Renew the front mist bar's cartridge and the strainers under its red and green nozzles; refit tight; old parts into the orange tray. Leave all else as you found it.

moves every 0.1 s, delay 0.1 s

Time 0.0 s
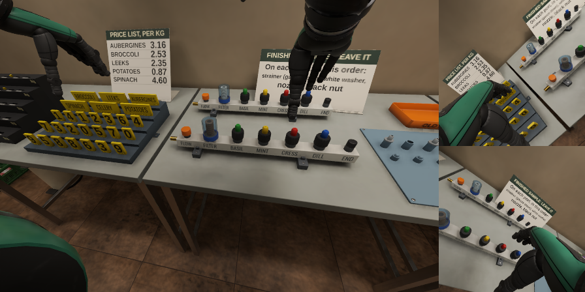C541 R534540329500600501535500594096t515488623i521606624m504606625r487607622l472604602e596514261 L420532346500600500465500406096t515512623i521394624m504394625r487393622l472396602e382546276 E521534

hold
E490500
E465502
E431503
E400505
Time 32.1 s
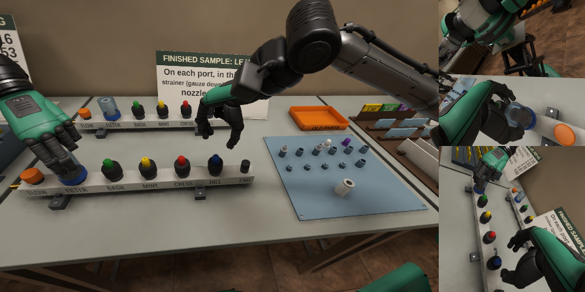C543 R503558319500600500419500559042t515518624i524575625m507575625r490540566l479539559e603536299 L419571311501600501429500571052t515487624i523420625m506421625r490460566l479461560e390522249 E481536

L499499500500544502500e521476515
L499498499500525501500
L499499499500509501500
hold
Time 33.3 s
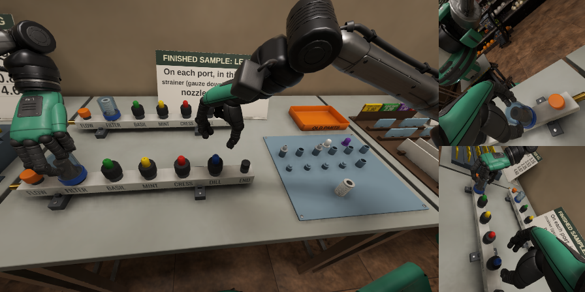C543 R503558319500600500419500559042t515518624i524575625m507576625r490540566l479539559e603536298 L419571311500600500477500597044t514484625i524425626m506426626r490460566l479461560e398516256 E481536

L500500499500470500500t506455483i498520495m499519493l501500497
L500499498500460500500r500500497l501499497e483501482
L500499498500452499500t507455481i498524493m500522492r500500497l501499498
L501499498500448499500l500500498e477501465
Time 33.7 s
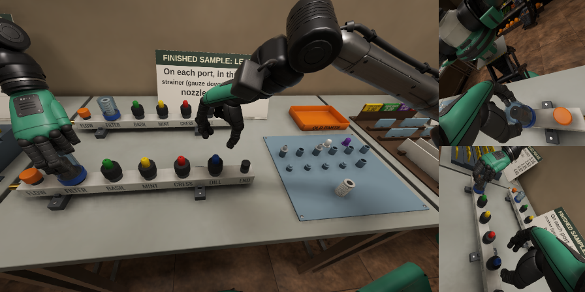C543 R503558319500600500419500559042t515518624i524575625m507576625r490540566l479539559e603536298 L419571311499600500439499579040t513481624i523425625m506426624r490460563l479461556e394516251 E481536

L501499497500447499500r500500497l500500498
L501499497500447499500l500500498
L501499497500447499500
L502498497500447499500r500499498l500499498
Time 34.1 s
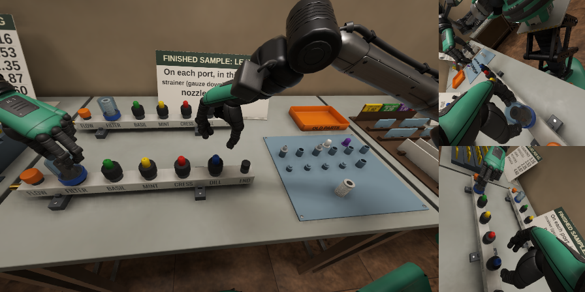C543 R503558319500600500419500559042t515518624i524575625m507575625r490540566l479539559e603536298 L419572311499600500401499514040t512481624i524426625m507427624r490460559l479460553e384517236 E481536

L503498497500448499500
L503498497500449499500t510454481
L504498497500450499500t511455482r499499499l500499499e495499464
L505498497500453499500e499494474
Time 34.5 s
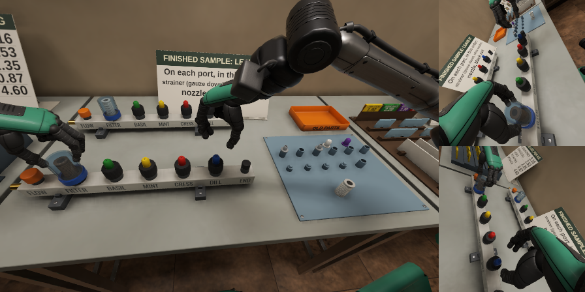C543 R503558319500600500419500559042t515518624i524575625m507576625r490540566l479539559e603536298 L418571311499600500420499441040t511481624i524426625m507426624r490459557l478459552e379519217 E481536

L505498497500456499500e500496483
L506499497500457499500t511456483i498522494m499521493r500499499e499504492
L506499497500456499500e498510501
L506499497499454500500e499506512
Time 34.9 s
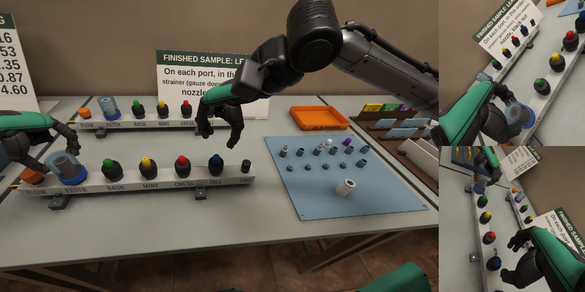C543 R503558319500600500419500559042t515518624i524575625m507576625r490540566l479539559e603536298 L418571311500600500475499403040t511481624i524426625m506426625r490458556l478458551e378518209 E481536

L506499498499451500500t512457484
L506499498499449500500
L506500498499448501500e514477543
L505500499499448501500t510459484r500499500e520474548
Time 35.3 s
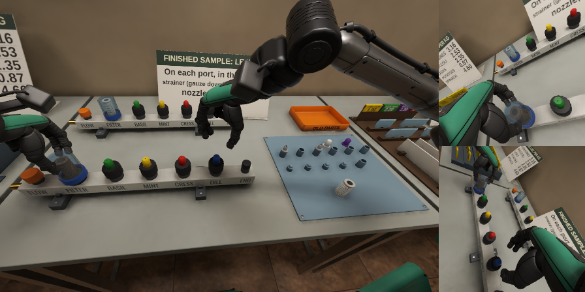C543 R503558319500600500419500559042t515518624i524575625m507576625r490540566l479539559e603536298 L418571311501600500545500411040t513480624i524425625m506426625r490458556l478458551e379517218 E481536

L505500500499447501500e523478549
L504500500499447500500e527479546
L503500501499448500500e528487544
L503500501499448500500e528489538
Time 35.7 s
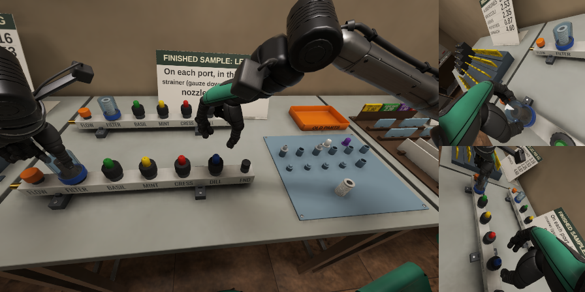C543 R503557319500600500419500559042t515518624i524575625m507575625r490540566l479539559e603536299 L418571310500600501595500468040t517480624i524424625m506426625r490457556l478458551e388508237 E481536

L502499502499447500500e529490534
L501499502499453500500t504458484m499520493e526489525
L501499502500472500500
L500499502500490500500e507496505
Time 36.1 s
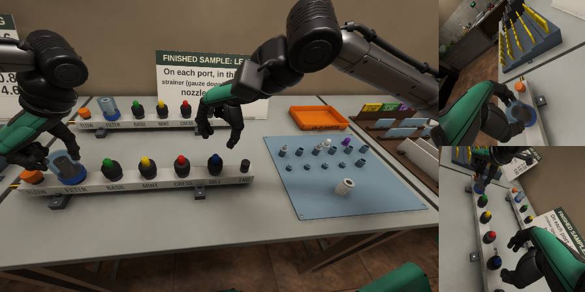C543 R503558319500600500419500559042t515518624i524575625m507575625r490540566l479539559e603536299 L419571310500600500591500541040t519480624i524425625m506427625r490457556l478458551e399503251 E481536

Lt503459484
hold
hold
L500499501501501500500t501472492i498516497m501513496
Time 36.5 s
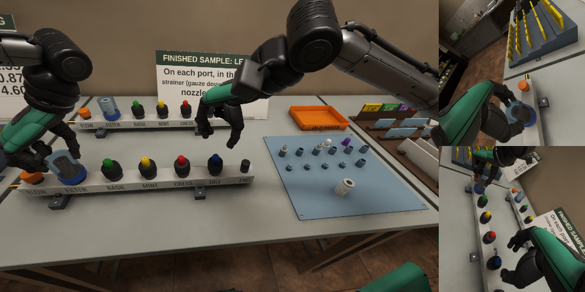C543 R503557319500600500419500559042t515518624i524575625m507575625r490540566l479539559e603536299 L419571310500600500587500549040t518480624i524425625m505427625r490457556l478458551e400502252 E481536

L500499501501504500500t500493499i500504499m500503499
L500499501500508500500t500501500i500499500m500499500
L500500501500514500500t500501500i501499500
L500500501501522500500t500501500i500498500m500498500
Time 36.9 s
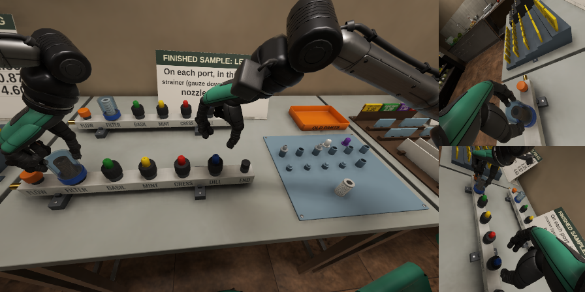C543 R503557319500600500419500559042t515518624i524575625m507576625r490540566l479539559e603536299 L419571310500600500591500541043t518483625i523423625m505425625r490457556l478458551e400502251 E481536

L501499500501530500500t500502500i500498500m500498500e489496483
L501499500500540500500t499508499i500494500m500494500r500501502l500501501
L501500500500548500500t499505500i500494500m501493500r500500504l501503503e479500468
L501500499501552500500t498502500i500497500m502495500r500501504l500501504
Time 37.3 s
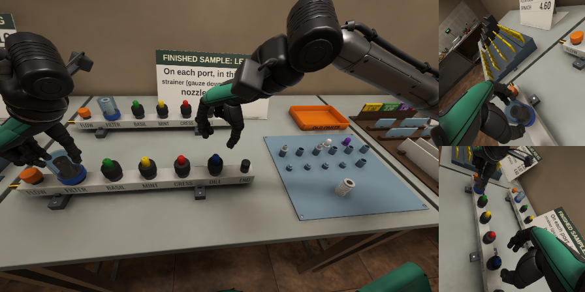C543 R503557319500600500419500559042t515518624i524575625m507576625r490540566l479539559e603536298 L419570311500600500600500492053t517487624i524418625m505421625r490458557l478459551e395501244 E481536

L501500499501553499500i500501500m501500500l500501503e473512456
L501500499500552499500t499498500i500504500m501503500r500503504l500500502
L501499499501552500500t499499500r500502504l500500503e474532455
L501499499502552500500r500501505
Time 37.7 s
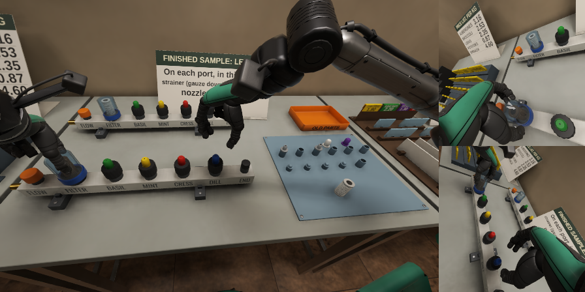C543 R503558319500600500419500559042t515518624i524575625m507576625r490540566l479539559e603536299 L419571311500600499565499424054t516487624i524419625m506418625r490460562l478461555e385506227 E481536

L500500500501552499500r500500502l500500503
L500499500501549499500m500503500r500500502
L500499500501546500500l501500501
L499499500501545500500l501500501
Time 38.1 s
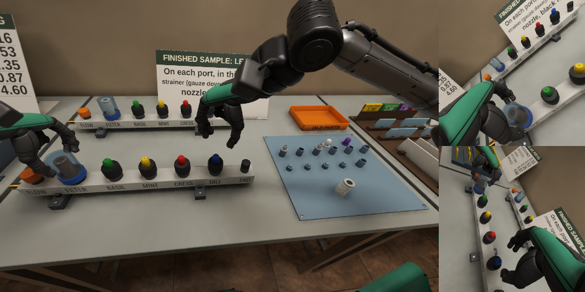C543 R503557319500600500419500559042t515518624i524575625m507576625r490540566l479539559e603536299 L419570310500600500496500400052t515487624i524420625m506420625r490460566l478461559e378519212 E481536

L498500501501545499500t500499500m500500499
L498500501501546499500m500499500e498511512
L499500500500549500500m500499500
L499501500500551500500
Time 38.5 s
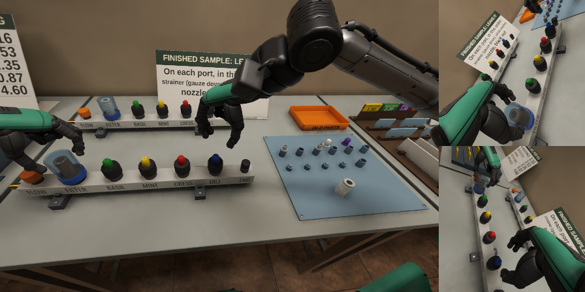C543 R503557319500600500419500559042t515518624i524575625m507576625r490540566l479539559e603536299 L419570310500600500434500425051t515486624i524420625m506420625r490460566l479461559e377523212 E481536

L500500501501552500500
L500500500501552500500e511497544
L500500500500552501500
L500500500500553501500
